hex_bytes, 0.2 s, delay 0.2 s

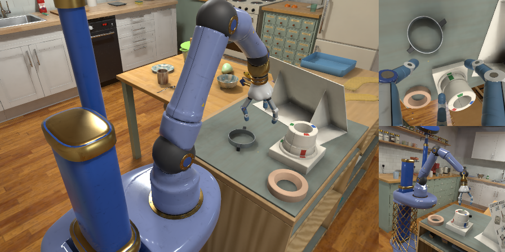R 278 551 925, 21 97 9, 97 -21 8, 101, tips 0 -59 147, 50 29 147, -51 29 147. Base. Camera 716, 0 55 84, 100 1 0

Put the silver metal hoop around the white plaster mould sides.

8766F19618B77639820CE8007EC7FA800800800800800800800800800
